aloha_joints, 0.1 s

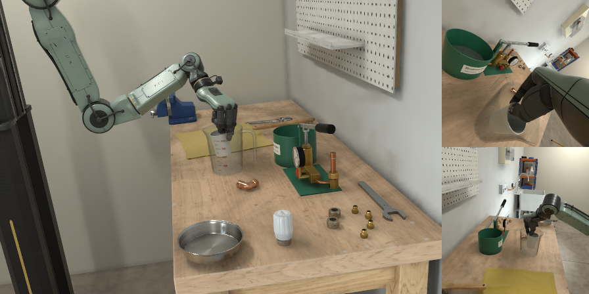R joints -9 8 109 -43 -97 52, 571 -65 122, 0 -16 -99, 53 -84 14, 0, tips 18 46 148, 23 61 149, 8 54 76, -14 51 67. Torso joints 778. Camera 439 -1444 564, 7 94 -33, 99 -11 -9
[-0.157, 0.138, 1.896, -0.749, -1.695, 0.907, 0.00, 0.018, 0.046, 0.148, 0.023, 0.061, 0.149, 0.008, 0.054, 0.076, -0.014, 0.051, 0.067, 0.778]

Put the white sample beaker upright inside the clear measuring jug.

[-0.157, 0.114, 1.839, -0.742, -1.630, 0.964, 0.00, 0.022, 0.062, 0.142, 0.025, 0.046, 0.143, 0.008, 0.053, 0.076, -0.014, 0.051, 0.067, 0.778]
